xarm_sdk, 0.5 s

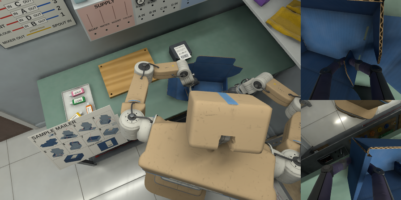R 461 -144 27, 13 27 -95, -21 95 24, 5, tips 0 -6 144, 0 15 144. L 472 75 41, 34 -20 -92, -29 91 -31, 2, tips 0 3 140, 0 -16 148. Base. Camera -126 131 1173, 35 14 -93, 27 -96 -4
right.set_servo_cartesian([460.8, -144.2, 26.7, 166.0, 10.3, -170.0])
right.set_gripper_position(33)
right.move_thumb(0.0, -6.1, 144.2)
right.move_index(0.0, 15.4, 144.1)
left.set_servo_cartesian([471.6, 74.5, 40.9, -161.6, 14.4, -157.5])
left.set_gripper_position(16)
left.move_thumb(0.0, 2.8, 139.8)
left.move_index(0.0, -16.2, 148.2)
base.move(0.0, 0.0, 0.0)

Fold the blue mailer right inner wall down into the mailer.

right.set_servo_cartesian([459.4, -143.6, 26.7, 168.2, 12.0, -170.2])
right.set_gripper_position(0)
right.move_thumb(0.0, -2.2, 143.5)
right.move_index(0.0, 16.8, 145.3)
left.set_servo_cartesian([466.0, 48.4, 113.4, -155.4, 14.9, -159.9])
left.set_gripper_position(174)
left.move_thumb(0.0, 22.1, 146.5)
left.move_index(0.0, -19.2, 147.2)
base.move(0.0, 0.1, 0.0)
